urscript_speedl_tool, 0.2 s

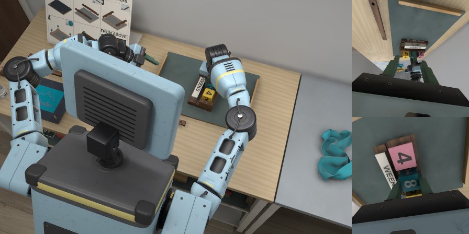R 135 1217 795, 0 100 0, 92 -1 -40, 39. L -106 1094 788, 70 72 2, 26 -28 92, 56. Base. Camera 1295, -1 88 47, 100 2 0

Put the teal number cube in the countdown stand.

speedl(in_tool([0.000, 0.000, 0.002, 0.00, 0.00, 0.00]), a=5) # right
rq_move(141) # right
speedl(in_tool([0.000, 0.000, 0.000, 0.00, 0.00, 0.00]), a=5) # left
rq_move(126) # left
set_base([0.000, 0.000, 0.00])
